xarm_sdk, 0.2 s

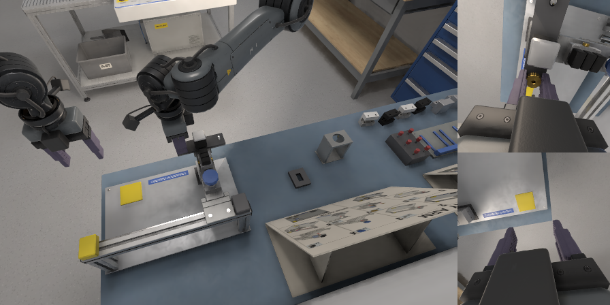R 226 -319 1046, 1 0 -100, 0 -100 0, 63. L 217 -100 992, 0 0 -100, 100 3 0, 25. Base. Camera 625 -77 1500, -56 15 -82, 28 96 -2
right.set_servo_cartesian([226.0, -318.7, 1046.0, 179.8, -0.3, 0.0])
right.set_gripper_position(574)
left.set_servo_cartesian([217.2, -99.9, 992.0, -180.0, 0.0, 91.6])
left.set_gripper_position(225)
base.move(0.0, 0.0, 0.0)

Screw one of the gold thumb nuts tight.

right.set_servo_cartesian([226.1, -318.4, 1045.7, 179.8, -0.3, 0.0])
right.set_gripper_position(579)
left.set_servo_cartesian([218.1, -99.5, 993.0, -180.0, 0.0, 91.8])
left.set_gripper_position(360)
base.move(-0.1, -0.1, 0.0)
